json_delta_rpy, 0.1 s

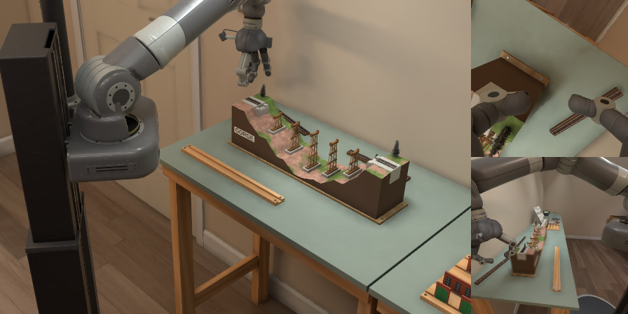R 452 498 145, -9 -17 -98, 43 88 -19, 41, tips 0 -33 157, 30 125 156, 0 31 160, -30 125 157. Base. Camera 170 -1390 1048, 11 84 -52, 99 -12 1

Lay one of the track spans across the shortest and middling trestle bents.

{"arm": {"position": {"x": 6.1, "y": 0.3, "z": 6.5}, "rotation": {"roll": 0.7, "pitch": -0.1, "yaw": 6.1}}}
